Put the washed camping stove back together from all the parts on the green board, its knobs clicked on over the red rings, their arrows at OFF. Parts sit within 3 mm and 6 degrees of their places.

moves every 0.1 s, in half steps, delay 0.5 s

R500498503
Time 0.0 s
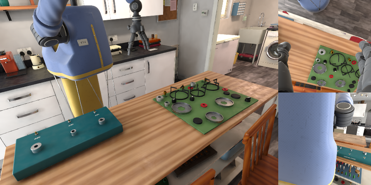C528 R496561522500600500566500575152t500408677i515590678m485590678e447445428

R500498503
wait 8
R499494504
R499480504e501484498
R500462503e501466498
R500450503e500454497
R499446504e497454497
R499448504e497456497
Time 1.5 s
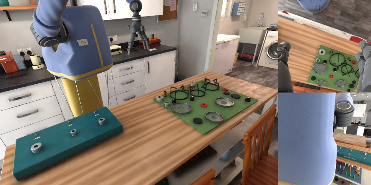C528 R496561521500600500566500575152t500408677i515590678m485590678e447445428

R500456503e500462497
R500470503e505468497
R500486503e507482498
R499496504e504498498
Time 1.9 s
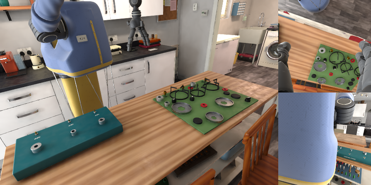C528 R496553521500600500566500575152t500408677i515590678m485590678e447439428

hold
hold
hold
hold
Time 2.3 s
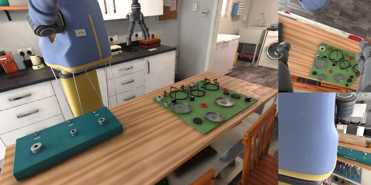C528 R496544521500600500566500575152t500408677i515590678m485590678e447429428

B501504499
B502511497
B503518495
B503526493
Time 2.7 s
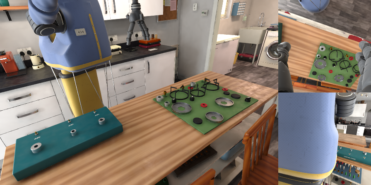C528 R496544521500600500566500575152t500408677i515590678m485590678e447429428

B505534491
B506540489
B507546488
B508552486
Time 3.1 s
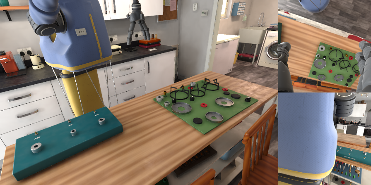C528 R498544522500600501567499574152t500408677i515590678m485590678e449429429

B509558485
B510562484
B511566483
B511569482
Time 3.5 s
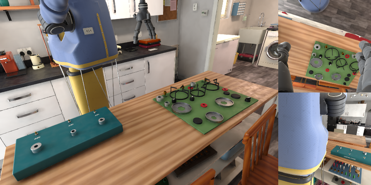C528 R509544529500600500569500573152t500408677i515590678m485590678e456429437

B511571481
B511571481
B511571481
B511571481
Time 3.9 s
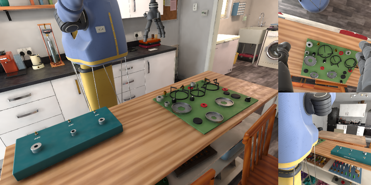C528 R527544539500600500572500569152t500408677i515590678m485590678e470429448

R501498503 B512570481
B511568482
B510565483
B510561484
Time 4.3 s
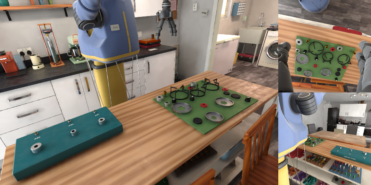C528 R550544550500600500576500565152t500408677i515590678m485590678e487429462

B509556485
B508550487
B507544489
B506538490
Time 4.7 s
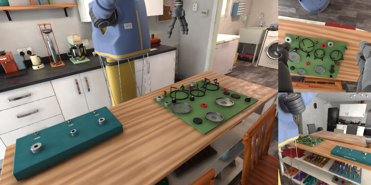C528 R573544559500600500579500561152t500408677i515590678m485590678e505429475

B504531492
B503524494
B502516496
B501509497
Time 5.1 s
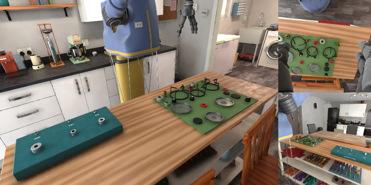C528 R592544566500600500582500557152t500408677i515590678m485590678e521429485

hold
hold
hold
hold
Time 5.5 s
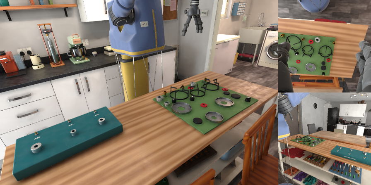C528 R602544570500600500583500556152t500408677i515590678m485590678e530429491

hold
hold
R504500502
R511502490
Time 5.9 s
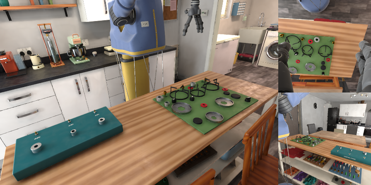C528 R602544569500600500583500555152t500408677i515590678m485590678e531429492

R524504472503500499500
R542510449505500498500
R555520424506500496500
R563532397507502494500
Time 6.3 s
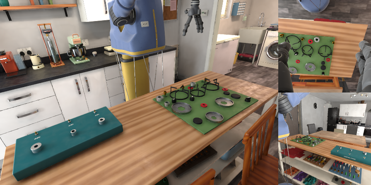C528 R602544570500600500583500555152t500408677i515590678m485590678e531429492

R567542370507502494500
R563554342505502494500
R552570317503502495500
R536584299501502494500
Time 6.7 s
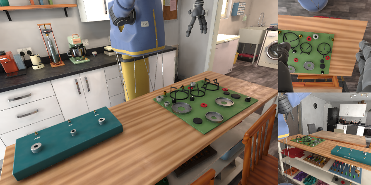C528 R609546561501600503583497555152t500408677i515590678m485590678e530432488

R516598285
R492608276495502497500
R467612277491502500500
R447612288488500501500
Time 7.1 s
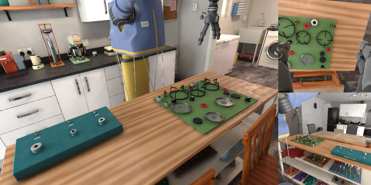C528 R623556531504600509584492554152t500408677i515590678m485590678e525444477

R431608307488500503500
R423598329489500504500
R423584358491498505500
R432566391491498505500
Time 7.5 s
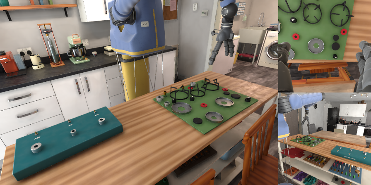C528 R625578484505599509584490553152t500408677i515590678m485590678e516461465

R449546425491500505500
R470522460
R488506488
hold
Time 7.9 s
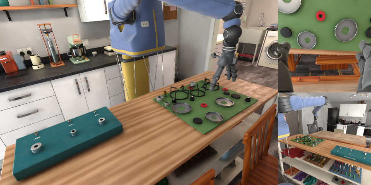C528 R611601444503600504584496554152t500408677i515590678m485590678e507475457

hold
hold
hold
R502496505
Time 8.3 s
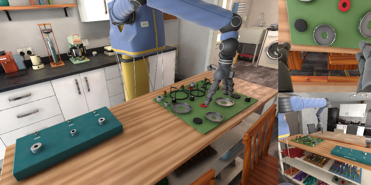C528 R601610429500600501584499554152t500408677i515590678m485590678e503481454

hold
hold
R500496504
hold
R501494503t500503500i500497500m500497500
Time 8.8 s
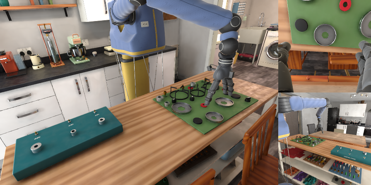C528 R601610429500600500584500554152t500408677i515590678m485590678e502481454

R501484503t500512500i500489500m500489500
R501474503i500488500m500488500
R502484505t500510499i500489499m500489499
R503508508t500508499i500490499m500490499
R504546506t500507500i500489500m500489500
R503578504t500506500i500488500m500488500
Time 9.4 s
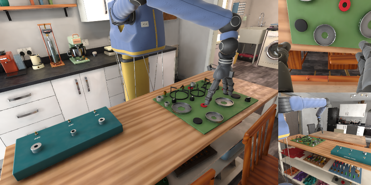C528 R601609430500600500584500554152t500409677i515589678m485589678e502481454

R499592502t500506500i500495500m500495500e525560498
R499586502498498499500t500507500i500495500m500495500
R500566504t500508500i500496500m500496500
R499552506t500500501i500496500m500496500
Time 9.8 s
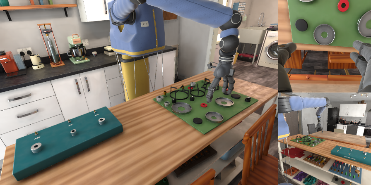C528 R602608430500600500584500554128t500423677i515574678m485574678e502480454

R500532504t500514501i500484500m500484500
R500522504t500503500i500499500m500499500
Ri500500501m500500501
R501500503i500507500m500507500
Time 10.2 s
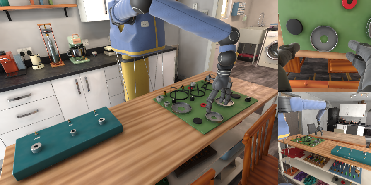C528 R602628430500600500584500555108t500433677i515563678m485563678e506493453

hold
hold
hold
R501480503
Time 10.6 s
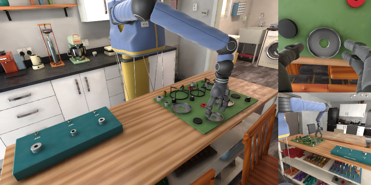C528 R602635430500600500584500555090t500441678i515554678m485554678e507497453

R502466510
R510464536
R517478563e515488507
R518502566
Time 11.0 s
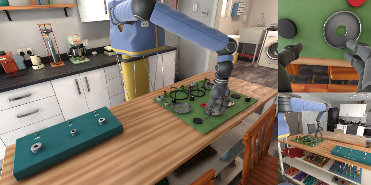C528 R602635430500600500583500555100t500438677i515560678m485560678e507497453

R514522551
R506528525
R500522509
R498510504
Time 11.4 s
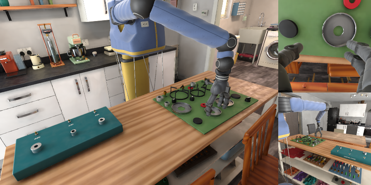C528 R603630433501600500583500555100t500438677i515560678m485560678e506494453

R501500503
hold
hold
R501498503
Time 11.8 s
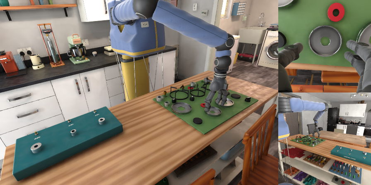C528 R605633443500600499584500555100t500438677i515560678m485560678e509496454

R502502505
R501506507
R503506508
R502506505
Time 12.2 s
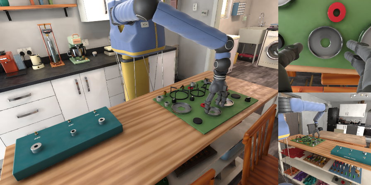C528 R605635443500600500583500555100t500438677i515560678m485560678e509497454

R500508504
R500510504
R501510503
R501508503
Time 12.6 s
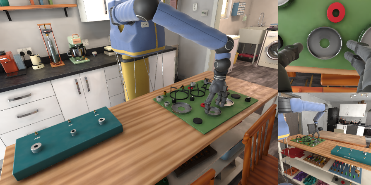C528 R606636444500600500583500555100t500438677i515560678m485560678e509498454

R499508502
R499508502
R501510503
R500508504
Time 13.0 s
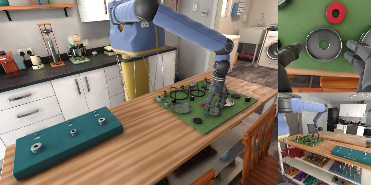C528 R606638444500600500583500555100t500438677i515560678m485560678e510499454

R499496502
hold
hold
hold
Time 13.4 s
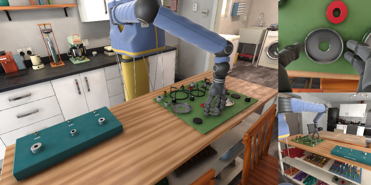C528 R606641444500600500584500555100t500438677i515560678m485560678e510501454

R500496504
hold
Rt500507500i500495500m500495500
R501496503
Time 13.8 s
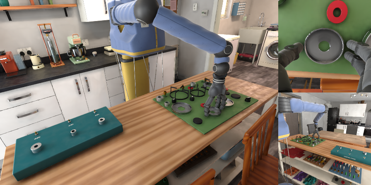C528 R606641444501600500583499555100t500438677i515561678m485560678e510501454

Rt500505500i500495500m500495500
Rt500497500i500495500m500495500
Ri500495500m500495500
Ri500501500m500495500
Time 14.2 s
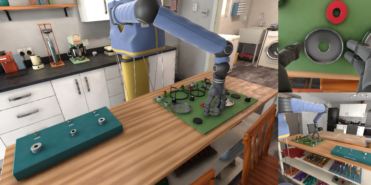C528 R606641444500600500583500555100t500438677i515561678m485560678e510501454

Ri500502500m500495500
Rm500495500
Rt500505500i500496500m500498500
Rt500510500i500491500m500495500
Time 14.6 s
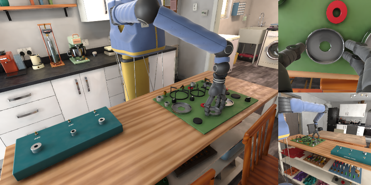C528 R606641444500600500583500555090t500443677i515556678m485555678e510501454

Rt500515499i500489499m500492499
Rt500513499m500490499
R501494503t500513499i500490499m500488499
R501480503
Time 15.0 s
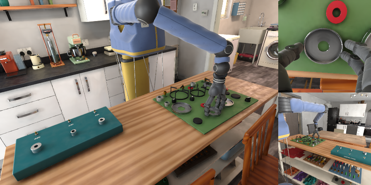C528 R606641444500600500583500555091t500439677i515555678m485550678e510501454

R498462504
R488438501
R473420496501502503500
R448418489e448448489
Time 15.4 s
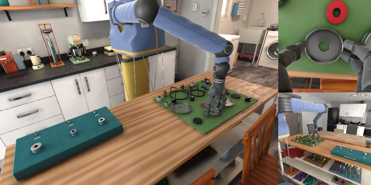C528 R606641444500600500583500555086t500443677i515552678m485551678e510501454

R425430485e430452485
R405446480e409462482
R397462479e402472483
R393476479502500501500e403482486
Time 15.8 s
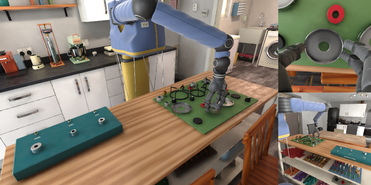C528 R604631444500600500584500555086t500443677i515552678m485551678e508497453

R394482477e406488489
R393490479e402494492
R391494478e405498495
R391496478e402500498
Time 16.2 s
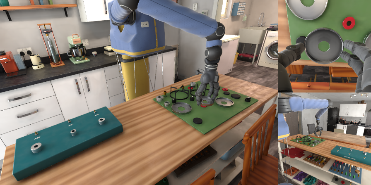C528 R587618440500600500584500554086t500443677i515552678m485551678e492486450

R391496478e406498503
R391496478
R391496478
R393496479e400520511
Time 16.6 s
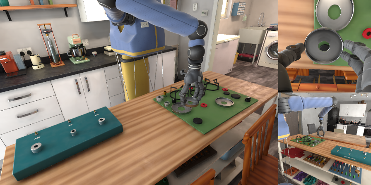C528 R564615434500600500584500555086t500443677i515552678m485551678e470482448

R393496479e397534514
R391496478
R391496478
R391496478
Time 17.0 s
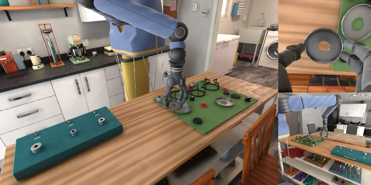C528 R541615429500600500584500555086t500443677i515552678m485551678e448481448

R393496479e416508529
R393496479e421504532
R393496479
R392496476
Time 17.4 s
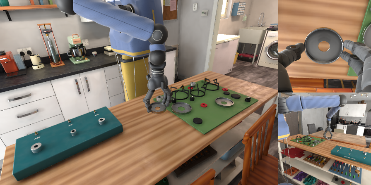C528 R517615423500600500584500555086t500443677i515552678m485551678e425485452

R391496478
R391496478e432516537
R393496479e436512538
R393496479e440516538
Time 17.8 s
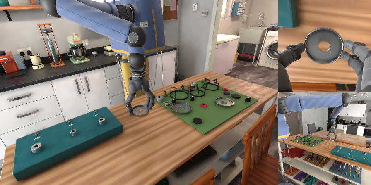C528 R494615418500600500584500555086t500443677i515552678m485551678e405487459

R391496478e442520539
R391496478
R394496477
R393498479
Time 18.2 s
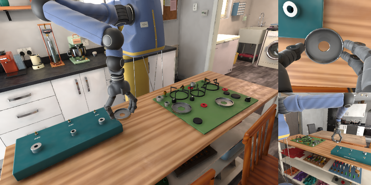C528 R470615412500600500584500555086t500443677i515552678m485551678e387490467

R393498479
R393502479
R396504478
R411510483
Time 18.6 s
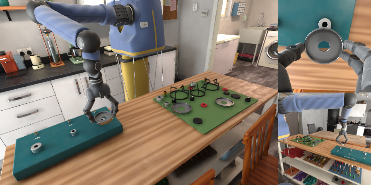C528 R447615407500600500584500555086t500443677i515552678m485551678e374494477

R433514488
R463516494
R489516499
R501510503
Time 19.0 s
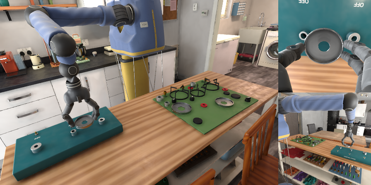C528 R423616401500600500584500554086t500443677i515552678m485551678e363500485

R501500503500500500500
hold
hold
hold
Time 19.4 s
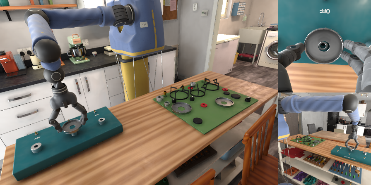C528 R411620398500600500584500554086t500443677i515552678m485551678e359503489

R503498499
R504498495
R505498494
R504500497
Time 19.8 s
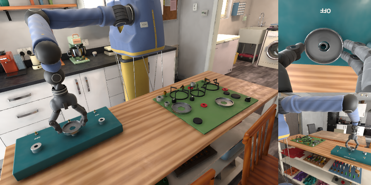C528 R411621398500600500584500554086t500443677i515552678m485551678e360503489

R502504501
R498506504
R498508504
R501508503
R501508503
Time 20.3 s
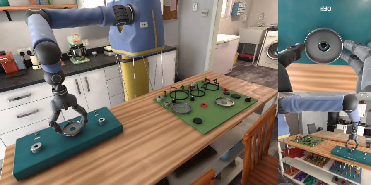C528 R412621397500600500584500554086t500443677i515552678m485551678e361502488

R500506504
R500506504
R501506503
R501508503
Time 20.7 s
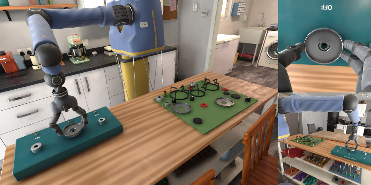C528 R411624397500600500584500554086t500443677i515552678m485551678e361503487

R501508503
R501508503
R500506504
R500506504
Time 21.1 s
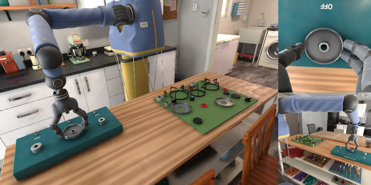C528 R412626397500600500584500554086t500443677i515552678m485551678e362503487

R501506503
R501494503
Rm500490500
hold
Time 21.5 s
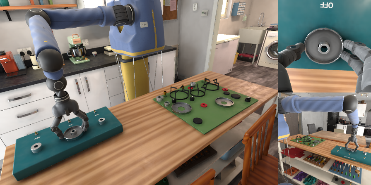C528 R412629396500600500584500554086t500443677i515552678m485551678e363503486

R501496503
Rm500489499
hold
Rt500507500i500495500m500494500
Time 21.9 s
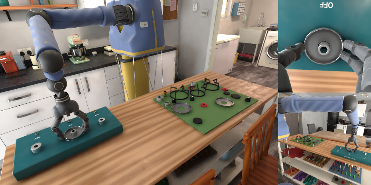C528 R412629397500600500584500554086t500442676i515551678m485550678e363504486

R501494503t500501500i500499500m500499500
Rt500499500i500501500m500501500
R501492503t500498500i500503500m500503500e503510495
R501484503t500497500i500504500m500504500
R501472507t500493500i500509500m500510500
R518458508t500488500i500514500m500515500
